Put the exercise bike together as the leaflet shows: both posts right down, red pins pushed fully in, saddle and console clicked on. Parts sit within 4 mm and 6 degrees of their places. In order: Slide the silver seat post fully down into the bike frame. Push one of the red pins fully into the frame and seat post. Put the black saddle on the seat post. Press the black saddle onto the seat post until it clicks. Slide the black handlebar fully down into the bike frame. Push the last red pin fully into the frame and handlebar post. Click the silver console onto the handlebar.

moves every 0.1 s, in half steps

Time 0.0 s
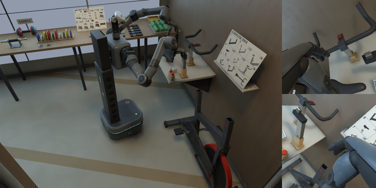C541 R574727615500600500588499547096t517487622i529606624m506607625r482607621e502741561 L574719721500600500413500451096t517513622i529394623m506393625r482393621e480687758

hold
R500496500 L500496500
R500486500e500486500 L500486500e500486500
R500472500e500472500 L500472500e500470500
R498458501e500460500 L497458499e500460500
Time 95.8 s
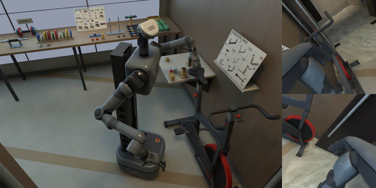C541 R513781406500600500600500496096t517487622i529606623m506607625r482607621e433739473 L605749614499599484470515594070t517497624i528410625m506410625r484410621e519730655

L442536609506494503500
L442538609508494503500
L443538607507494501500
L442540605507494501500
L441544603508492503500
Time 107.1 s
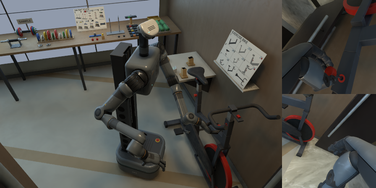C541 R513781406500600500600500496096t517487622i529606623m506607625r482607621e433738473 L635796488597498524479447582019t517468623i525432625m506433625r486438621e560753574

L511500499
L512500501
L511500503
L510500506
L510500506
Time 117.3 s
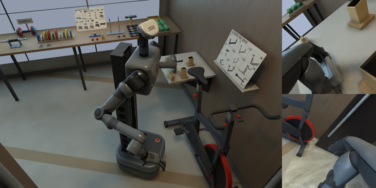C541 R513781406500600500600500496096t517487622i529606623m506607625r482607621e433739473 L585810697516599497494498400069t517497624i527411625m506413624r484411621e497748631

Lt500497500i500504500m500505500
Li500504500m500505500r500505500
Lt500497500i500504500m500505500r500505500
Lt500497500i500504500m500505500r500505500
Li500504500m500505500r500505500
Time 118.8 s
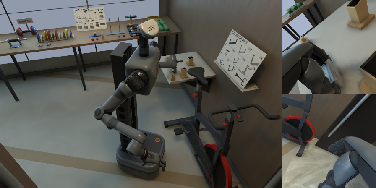C541 R513781406500600500600500496096t517487622i529606623m506607625r482607621e433739473 L585810697516599497494498400048t517491624i526426625m506425624r485426621e497748631

Li497532489m500514496
Lt507443478i497535487m500518495
Lr501509498
hold
L500498500
L500490500
L500480500
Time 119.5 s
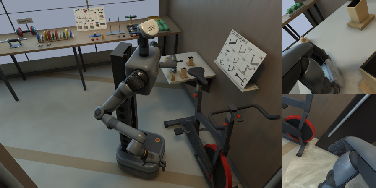C541 R513781406500600500600500496096t517487622i529606623m506607625r482607621e433739473 L585809697516599497494498400047t517489624i526426625m506426624r485426621e497748631

L498464501
L500452500
L500452500
L500460500
L500478500
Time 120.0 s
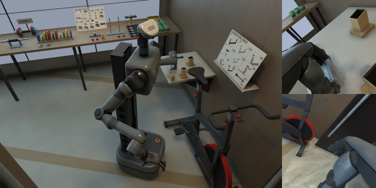C541 R513781406500600500600500496096t517487622i529606623m506607625r482607621e433739473 L585798697516599497494498400047t517489624i526426625m506426624r485426621e495746632

hold
hold
L505480497e497492508
L513456491500502500500e499488514
L527438479496510497500e500486518
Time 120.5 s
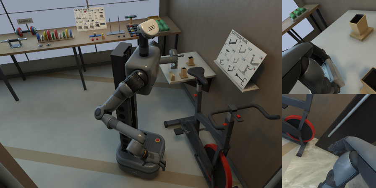C541 R513781406500600500600500496096t517487622i529606623m506607625r482607621e433738473 L587793696516599497494498400047t517489624i526426625m506426624r485426621e495745634

L542428464494522497500
L554422449491532496500
L562422438490538494500
L567426429489538492500e519484528
L565430423490538494500e527486529
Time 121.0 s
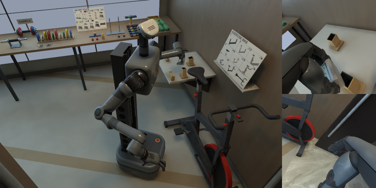C541 R513781406500600500600500496096t517487622i529606623m506607625r482607621e433738473 L602772680518597484465491407047t517489624i526426625m506426624r485426621e498741641

L563436417491536496500e534490525
L563440413490534494500e540494524
L563444408491532496500e545496521
L557448407494530497500e550496519
L555450403495530496500e554496517
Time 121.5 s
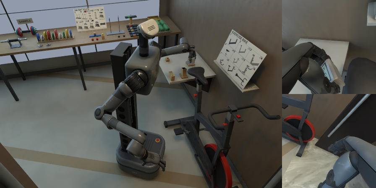C541 R513781406500600500600500496096t517487622i529606623m506607625r482607621e433738473 L619756655515595472437487423047t517489624i526426625m506426624r485426621e509739647

L553452400495528494500e559496514
L552454398495526496500
L552456396496526497500
L548460393496524497500
L544462391496522497500
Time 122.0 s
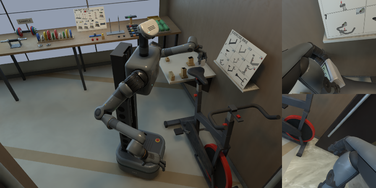C541 R513781406500600500600500496096t517487622i529606623m506607625r482607621e433739473 L633744626510593465419487442047t517489624i526426625m506426624r485426621e528737650

L543464389498520496500
L542466390498520496500
L538468387501518497500
L537470386501518497500e586474484
L536472384501516497500
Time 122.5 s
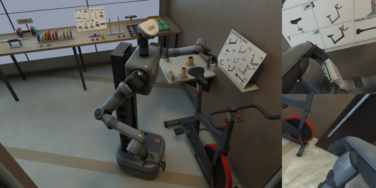C541 R513781406500600500600500496096t517487622i529606623m506607625r482607621e433739473 L643735595505593464410489458047t517489624i526426625m506426624r485426621e552732647

L533472383501514497500
L532474381501514497500
L529478379502514499500
L526480378504512498500
L526482378504510498500
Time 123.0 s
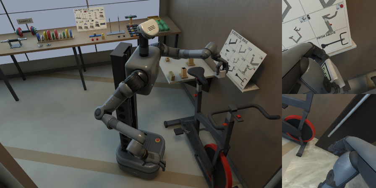C541 R513781406500600500600500496096t517487622i529606623m506607625r482607621e433739473 L652729562502594467405491470047t517489624i526426625m506426624r485426621e576726632

L524484379504510498500
L521486376505510497500
L520488374505508497500
L518492375506506499500
L515494374508506498500
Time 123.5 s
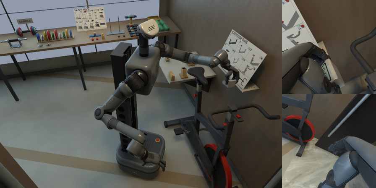C541 R513781406500600500600500496096t517487622i529606623m506607625r482607621e433739473 L658726528500596472403493477047t517489624i526426625m506426624r485426621e592720606

L514498373508504498500
L513502378508504498500
L510506386508502498500e510460400
L506510404508502498500
L504514421508502498500
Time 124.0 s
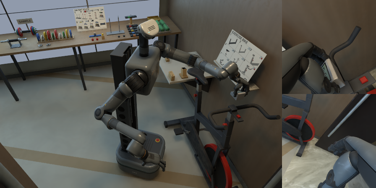C541 R513781406500600500600500496096t517487622i529606623m506607625r482607621e433738473 L661727497501598482402497479047t517489624i526426625m506426624r485426621e597710577

L504516444505500497500
L503516462
L501512481500500500500
hold
Lt508444478m500519494
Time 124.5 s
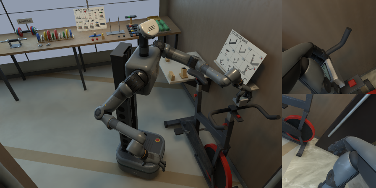C541 R513781406500600500600500496096t517487622i529606623m506607625r482607621e433738473 L662730488501599485402498479047t517489624i526426625m506426624r485426621e595707568

hold
L501502497
L502512487
L502524474
L503540462
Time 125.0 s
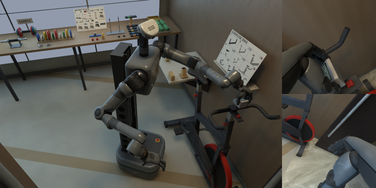C541 R513781406500600500600500496096t517487622i529606623m506607625r482607621e433738473 L662733485501599484402498479047t518489624i526426625m506426624r485427621e594707565

L504550455500502500500
L504552460
L501548468
L500540482
L499534494
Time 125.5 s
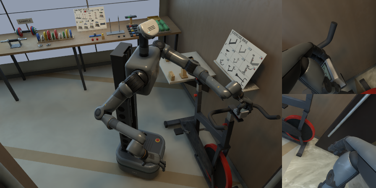C541 R513781406500600500600500496096t517487622i529606623m506607625r482607621e433738473 L663746476501599485402498480047t518489624i526426625m506426624r485427621e589708555

L499522498t505443478m500518494
L501512502
L501508502
L502510504
L501510502
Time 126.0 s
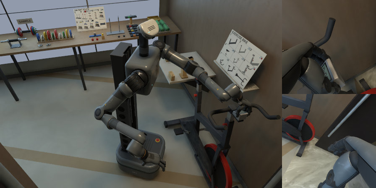C541 R513781406500600500600500496096t517487622i529606623m506607625r482607621e433738473 L663750476501599484402498480047t518489624i526426625m506426624r485426621e588710555

L500510500
L499506498
hold
hold
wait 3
L497498499
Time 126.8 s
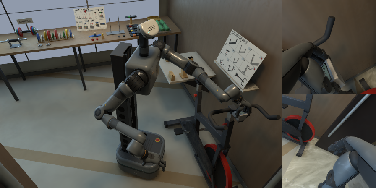C541 R513781406500600500600500496096t517487622i529606623m506607625r482607621e433738473 L663752476501599484402498480047t518489624i526426625m506426624r485426621e588710555

hold
hold
hold
L500502500
L500508500
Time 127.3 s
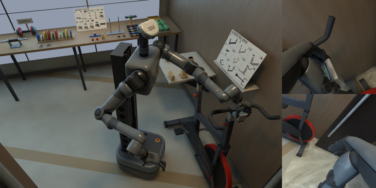C541 R513781406500600500600500496096t517487622i529606623m506607625r482607621e433738473 L663752476501599484402498480047t518489624i526426625m506426624r485426621e588710555

L497510499498500501500t505444478
L498514501
L500518500
L500524500
L498528501
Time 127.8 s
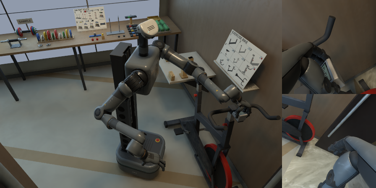C541 R512780406500600500600500496096t517487622i529606623m506607625r482607621e433738473 L663753475502599483402499480047t517490624i526426625m506426624r485426621e588711554

L499532503
L501536502t506443478r501507499
L500540500
L500546500
hold
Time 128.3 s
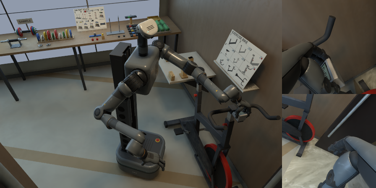C541 R512780406501600500600499496096t517487622i529606623m506607625r482607621e433738473 L663753475503599483402499481047t517489624i526426625m506426624r485426621e587711554

L507506496501500502500
hold
hold
hold
hold
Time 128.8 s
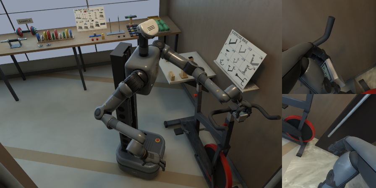C541 R513780406500600500600500496096t517487622i529606623m506607625r482607621e433739473 L664753475502599484402499480047t517490624i526426625m506426624r485426621e587710554

hold
R502502499 L501506497
L501504497
L501500497
L501498497
L501496497
L501494497
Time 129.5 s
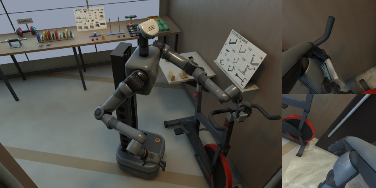C541 R513781406500600500600500496096t517487622i529606623m506607625r482607621e433739473 L664753475502599484402498480047t517490624i526426625m506426624r485426621e587711554

hold
hold
L501496497
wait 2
L501500497t502463491i498522494m500511497r500505499
Lt500493500i500504500m500502500r500501500
Lt500501500i500499500m500499500r500499500
Lt500501500i500498500m500498500r500498500
Lt500501500i500498500m500498500r500497500
Lt500501500i500498500m500498500r500497500
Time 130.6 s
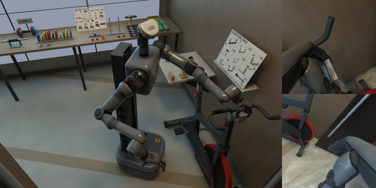C541 R513781406500600500600500496096t517487622i529606623m506607625r482607621e433738473 L664753475502599483402499480053t517493624i526424625m506424624r485424621e587711554

Lt500503500i501493500m500493500r499493500
L501496502t500505499i501488499m500488500r499488500
L501480502t500508500i501485500m500484500r499484500
L500460504t500509500i501486500m500484500r499484500
L497438506499500498500i501491500m500490500r499490500
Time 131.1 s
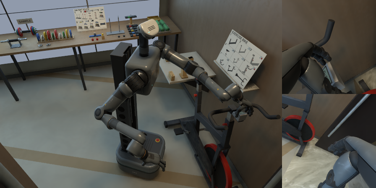C541 R513781406500600500600500496096t517487622i529606623m506607625r482607621e433738473 L664748475502599483402499481077t517501623i528407625m506407625r483407621e588709555

L493422508498500496500t500503500
L471408513494500489500
L444406518491500482500e524514558
L425420526492498480500t500499500
L418436529492498481500
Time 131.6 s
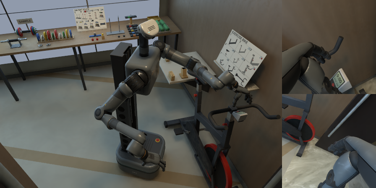C541 R513781406500600500600500496096t517487622i529606623m506607625r482607621e433739473 L653725479514596478403510480085t517504623i528403625m506403625r483403621e593711566

L425452530495500487500
L438464528497500490500
L454476524498500492500
L469484519499502494500e503504519
L485494510
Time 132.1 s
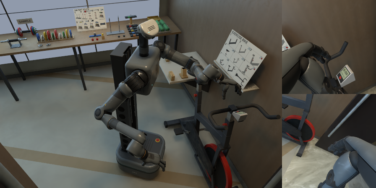C541 R513781406500600500600500496096t517487622i529606623m506607625r482607621e433738473 L638715486525593474404520480084t517503623i528403625m506403625r483403621e594716575

L495500503
hold
hold
L500500500
hold
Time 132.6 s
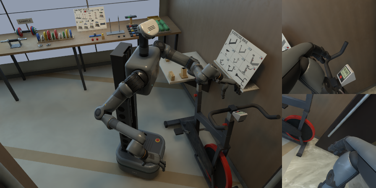C541 R513781406500600500600500496096t517487622i529606623m506607625r482607621e433738473 L638715486524593474404520480084t517503623i528403625m506403625r483403621e594716575

L501500502
L501500502
hold
hold
hold
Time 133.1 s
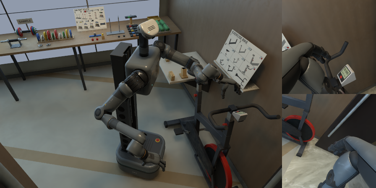C541 R513781406500600500600500496096t517487622i529606623m506607625r482607621e433738473 L638715487524593474404519480084t517503623i528403625m506403625r483403621e594716575

hold
hold
hold
hold
hold
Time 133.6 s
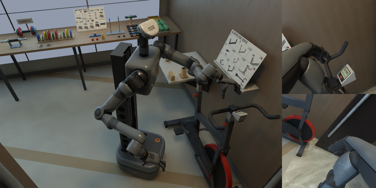C541 R513781406500600500600500496096t517487622i529606623m506607625r482607621e433738473 L638715487524593474404519480084t517503623i528403625m506403625r483403621e594716575

done
